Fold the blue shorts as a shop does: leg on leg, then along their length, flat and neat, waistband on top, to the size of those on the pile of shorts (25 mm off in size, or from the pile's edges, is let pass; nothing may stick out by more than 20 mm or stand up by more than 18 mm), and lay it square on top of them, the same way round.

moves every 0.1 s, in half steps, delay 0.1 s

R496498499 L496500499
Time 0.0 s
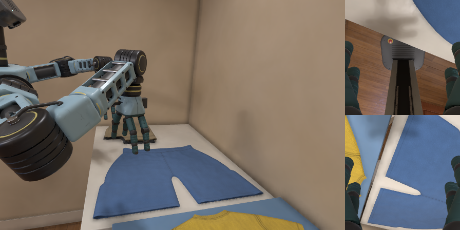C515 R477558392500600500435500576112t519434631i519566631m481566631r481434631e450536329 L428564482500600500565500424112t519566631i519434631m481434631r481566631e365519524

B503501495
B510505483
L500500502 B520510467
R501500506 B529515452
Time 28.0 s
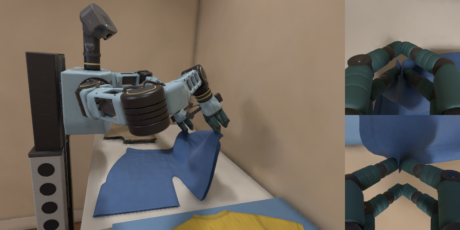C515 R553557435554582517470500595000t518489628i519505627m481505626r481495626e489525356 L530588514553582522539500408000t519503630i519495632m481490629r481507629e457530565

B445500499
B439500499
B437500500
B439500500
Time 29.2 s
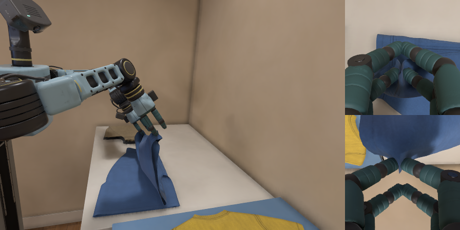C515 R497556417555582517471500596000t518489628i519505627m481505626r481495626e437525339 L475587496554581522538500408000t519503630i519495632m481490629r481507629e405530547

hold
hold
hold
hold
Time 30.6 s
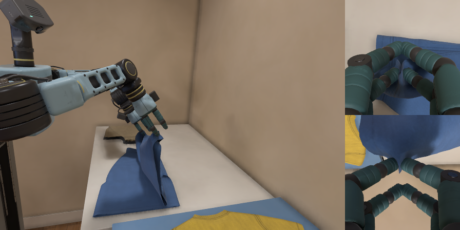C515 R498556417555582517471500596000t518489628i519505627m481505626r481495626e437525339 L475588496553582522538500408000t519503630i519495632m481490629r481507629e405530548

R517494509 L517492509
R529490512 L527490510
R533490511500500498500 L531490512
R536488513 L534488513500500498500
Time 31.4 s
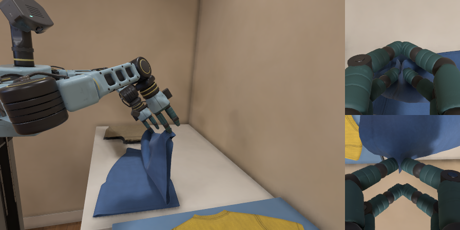C515 R509554421555582517471500596000t518489628i519505627m481505626r481495626e442524345 L486585500553581522538500408000t519503630i519495632m481490629r481507629e407529545

R548492517501500496500 L544488516500502498500
R548494519 L546488517501502496500
R548496519501500496500 L546490517
R548496517501500496500 L546492517501500496500
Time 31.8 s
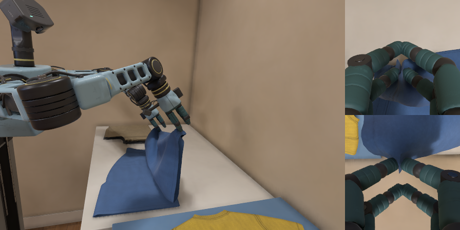C515 R518553424556581517470500596000t518489628i519505627m481505626r481495626e446523350 L495583502554581522538500407000t519503630i519495632m481490629r481507629e409529543

R546496517e519496533 L544492516
R544496516501500496500e517492533 L542490514503500496500
R542496516501500496500 L540490514
R538496514 L536492513501500496500
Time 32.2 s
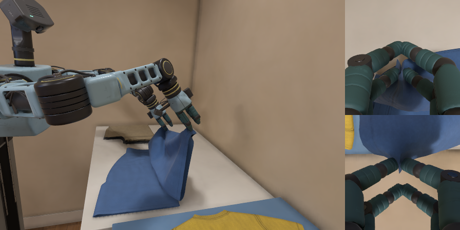C515 R527553427557580517470500596000t518489628i519505627m481505626r481495626e450522356 L503582505555580523538500407000t519503630i519495632m481490629r481507629e411529539

R536498513503500496500 L534494513501500496500
R533498513 L531496511501500496500
R527498510501500496500 L527496510
R515498506 L515496506
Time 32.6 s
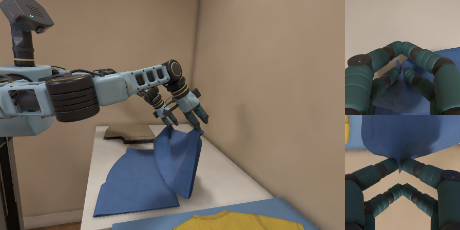C515 R534553429558579518470500595000t518489628i519505627m481505626r481495626e452522361 L510581507556579523538500407000t519503630i519495632m481490629r481507629e414530536

R506498503 L505496505500500498500
hold
hold
hold
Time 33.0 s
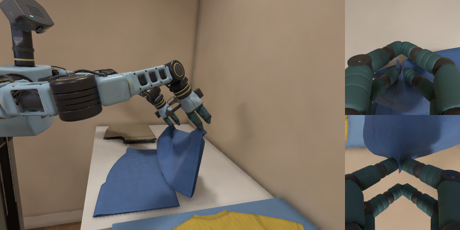C515 R536553429559579518470500595000t518489628i519505627m481505626r481495626e453522363 L511581508557579523538500408000t519503630i519495632m481490629r481507629e414530535

hold
hold
hold
hold
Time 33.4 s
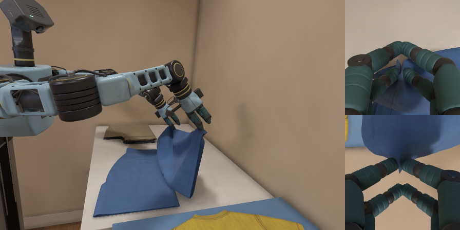C515 R536553429559579518470500595000t518489628i519505627m481505626r481495626e453522363 L511581508557579523538500408000t519503630i519495632m481490629r481507629e414530535

hold
hold
hold
hold
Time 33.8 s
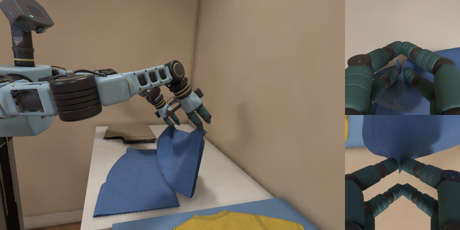C515 R536553429559579518470500595000t518489628i519505627m481505626r481495626e453522363 L511581508557579523538500408000t519503630i519495632m481490629r481507629e414530535

hold
hold
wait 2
R503496505503500496500 L504500503501500496500
R511496506503500494500 L512500504503500494500
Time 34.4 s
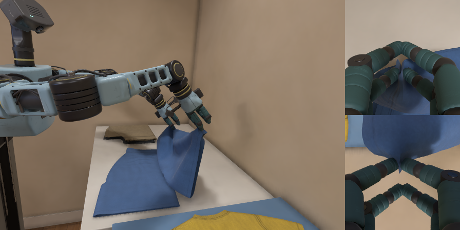C515 R536553429559579518470500595000t518489628i519505627m481505626r481495626e453522363 L511581508557579523538500408000t519503630i519495632m481490629r481507629e414530535

R517498509503498492500 L517500507503502492500
R521498507503498490500 L521500507503502490500
R523498509504498488500 L523500507504502488500
R525496510504498486500 L525500510506500487500
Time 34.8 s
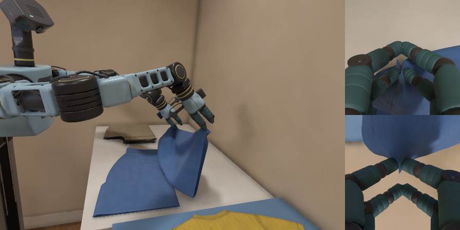C515 R540553431562575520469500595000t518489628i519505627m481505626r481495626e453523363 L515581509561576524537500407000t519503630i519495632m481490629r481507629e415531534

R527496510504496486500 L527500510506500487500
R527496510504496486500 L527500510506502487500
R527498510504496486500 L527500510504502486500
R527498510506498487500 L527500510504502486500
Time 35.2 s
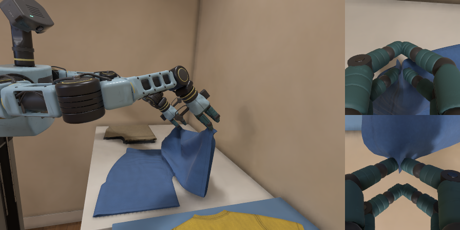C515 R545552432568570523468500595000t519489628i519505627m481505626r481495626e454524365 L521581510566570527537500407000t519503630i519495632m481490629r481507629e416532531

R525496510506498487500 L525500510506500487500
R523496509504498488500 L523500507506500489500
R521498509503498490500 L521500509503500490500
R517498507503498490500 L517498509503502490500
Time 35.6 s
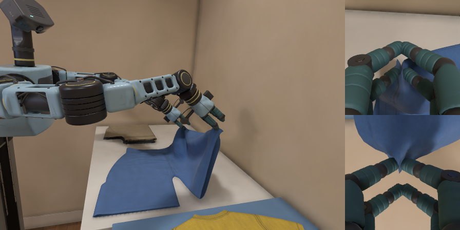C515 R550552434572564526466500594000t519489628i519505627m481505626r481495626e455525366 L526582512571564528537500407000t519503630i519495632m481490629r481507629e417534529

R509498505 L509498505
hold
hold
hold
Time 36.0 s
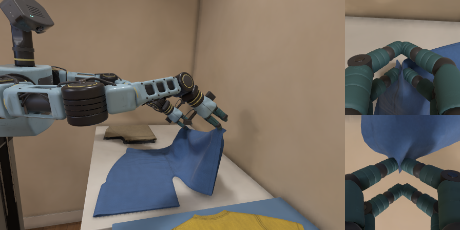C515 R552552435574561528465500594000t519489628i519505627m481505626r481495626e455526368 L528581513574561528536500407000t519503630i519495632m481490629r481507629e418535527

hold
hold
hold
hold
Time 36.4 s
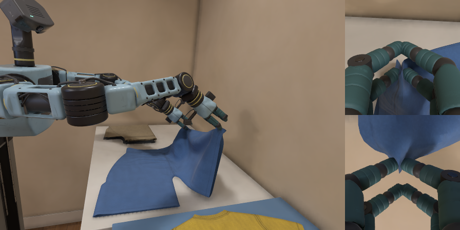C515 R552552435574561528465500594000t519489628i519505627m481505626r481495626e455526368 L528581513574561528536500407000t519503630i519495632m481490629r481507629e418535528

hold
hold
hold
R488506498 L492504499
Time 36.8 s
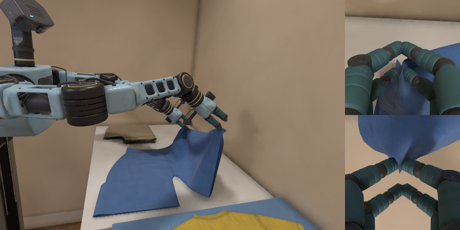C515 R552552435574561528465500594000t519489628i519505627m481505626r481495626e455526368 L528581513574561528536500407000t519503630i519495632m481490629r481507629e418535528

R480514495 L488510498
R473522492 L484514496
R471526492500498500500 L484514496
R469530491 L482516495500502500500
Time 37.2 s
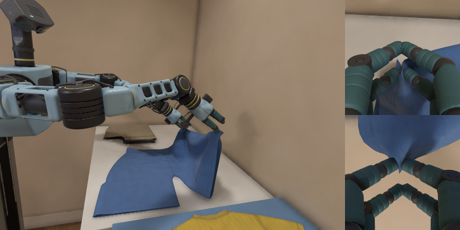C515 R550555434574561527465500594000t519489628i519505627m481505626r481495626e454527365 L527583512574561528536500407000t519503630i519495632m481490629r481507629e417535528

R467530491 L480516497
R463532491e490508474 L480518497500502498500
R461534490500498502500e488506474 L478518497500502498500
R459536490 L479520495
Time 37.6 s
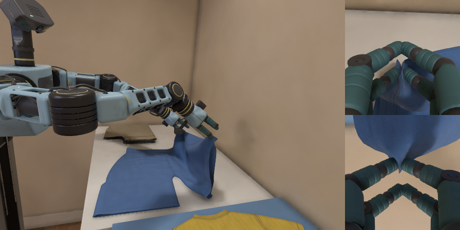C515 R544561432574561528465500594000t519489628i519505627m481505626r481495626e452529360 L524587511574561528535500406000t519503630i519495632m481490629r481507629e416536531

R459536488 L477520495500504500500
R459538488498498500500 L477518495
R457538488 L475520494500504500500
R455540487500496500500 L475522494
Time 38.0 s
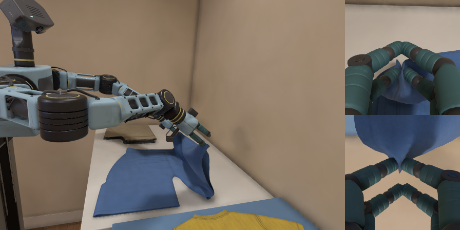C515 R537568430574561529464500593000t519489628i519505627m481505626r481495626e450531354 L520590510575561526533500406000t519503630i519495632m481490629r481507629e415538533

R453540487 L475522492
R453542487 L473520492498502500500
R451544487500498502500 L473520494498504498500
R451544487498496500500 L473520494
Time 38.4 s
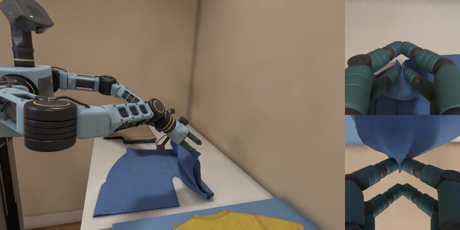C515 R530575427573561530462500593000t519489628i519505627m481505626r481495626e446534349 L516594509576561525532500405000t519503630i519495632m481490629r481507629e414539536

R451544487498496500500 L471520494500504500500
R451544487500496500500 L471518492500504500500e492502511
R451544487 L471518492e490502513
R451544487500496502500e481506479 L471518492500504498500e490504513
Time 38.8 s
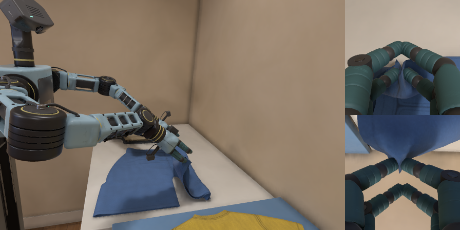C515 R522582425573561531461500592000t519489628i519505627m481505626r481495626e442537344 L512597508576560524530500405000t519503630i519495632m481490629r481507629e412540538

R451542487e481502479 L471518494500504498500
R449540487500496500500 L471518494500506498500
R449540487500496500500 L471516494
R451536487 L471516494500504498500
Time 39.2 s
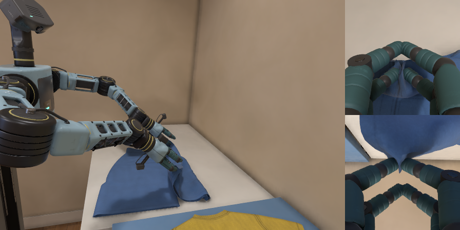C515 R513591423572562533459500591000t519489628i519505627m481505626r481495626e438538340 L507601506578559521527499404000t519503630i519495632m481490629r481507629e410541541

R451534487500496500500 L471514492500504500500
R451532487 L471514492500504500500
R453530487 L473514494500504500500
R461524490500498500500 L477510495500504498500
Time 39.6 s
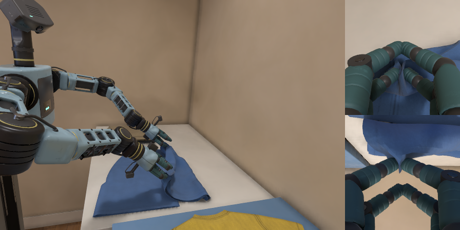C515 R505597420571561534457500590000t519489628i519505627m481505626r481495626e434540336 L502604504578559520525499403000t519503630i519495632m481490629r481507629e408543543

R471518494 L482506497
R476514501500496500500e485522492 L486504498
R478512499e475542490 L488504498500502500500
R478510499e464560487 L486504496
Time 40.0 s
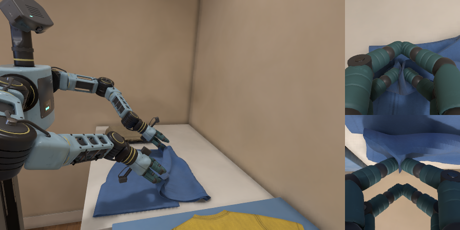C515 R499601419571561535455500589000t519489628i519505627m481505626r481495626e431541334 L499605504579558519523499403000t519503630i519495632m481490629r481507629e407544544

R479510493500500498500e453572489 L486504496
R477510493500500498500e447578492 L486504496500502498500
R477512491e440580495 L486504498
R473512488500500498500e427590504 L482506495
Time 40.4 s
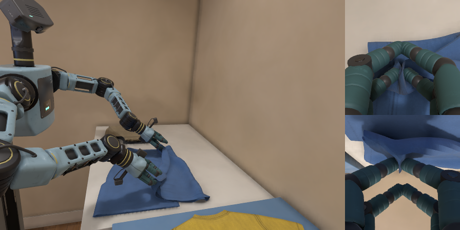C515 R496603419570561536454500589000t519489628i519505627m481505626r481495626e424553332 L497606503580558518522500402000t519503630i519495632m481490629r481507629e406544545

R470516486e409602513 L480508495500502500500
R468518483e402600522 L480508495500504500500e500492502
R468518483500502498500e405588529 L480506497e504482501
R478512487e432558523 L486504498e506480499
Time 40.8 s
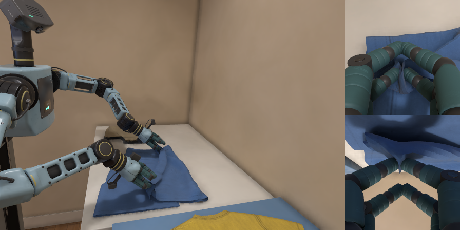C515 R491606417570561537454500589000t519489628i519505627m481505626r481495626e409569334 L494608502580558516521499402000t519503630i519495632m481491629r481507629e405544546

Re463532515
L496500499
hold
hold
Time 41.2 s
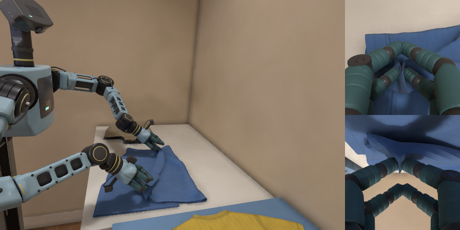C515 R489607415571560536454500589000t519489628i519505627m481505626r481495626e401576337 L493608502580558516520499402000t519503630i519495632m481491629r481507629e406542546

R496498501
hold
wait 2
R490498499500500498500e480514509 L492500499
R482498495e459530520 L488500498500502500500
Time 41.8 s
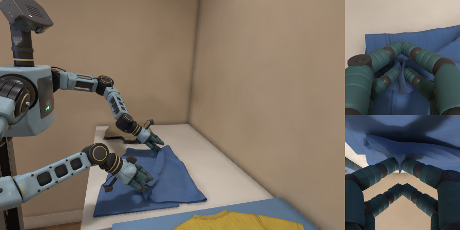C515 R489607416571560536454500589000t519489628i519505627m481505626r481495626e400576337 L493608502580558516520499402000t519503630i519495632m481491629r481507629e406542546

R477498495502500498500e441540530 L482500497e500490502
R475498492503500496500e436540535 L482498497e502486500
R473500494e434536535 L480498495e502486498
R473502492501500496500e434530535 L480500495500502500500e502486500
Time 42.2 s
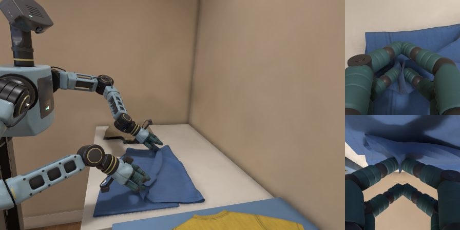C515 R486607415571559537454500589000t519489628i519505627m481505626r481495626e392582341 L491608501580558515519499402000t519503630i519495632m481491629r481507629e406541546

R471500492501500496500e437522533 L479500495502502502500e502486500
R469500489501500494500e437514529 L477500495e502484500
R469500491e440508524 L477500495500502502500e502484498
R469500491503500494500e445502520 L475500492e502482498
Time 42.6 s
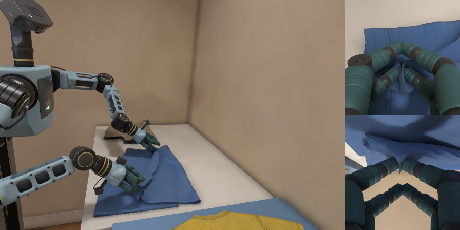C515 R482607414573558538454500589000t519489628i519505627m481505626r481495626e380586347 L488609500580558515518500402000t519503630i519495632m481491629r481507629e406538546

R469500491e447496517 L475500492500502502500e505480497
R469500491503500494500e447492515 L475500492e505480497
R469500491503500492500e446488512 L475500492500502502500e505480497
R469500489505502491500e444486512 L473500492e505480495
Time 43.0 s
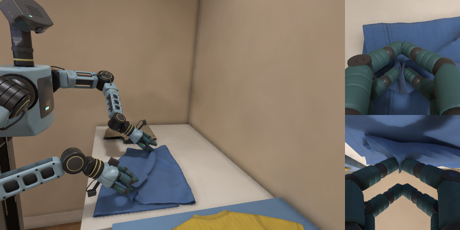C515 R476607412574555539454500589000t519489628i519505627m481505626r481495626e370585350 L484609499580559514517500402000t519503630i519495632m481491629r481507629e407535546

R469500489506500489500e446482512 L473500492500502502500e505478495
R471502490506500489500e448480513 L473500494e505478493
R471502492506500489500e450478511 L473500494500502502500e505478493
R471502492506500489500e454476512 L475500492e505478491
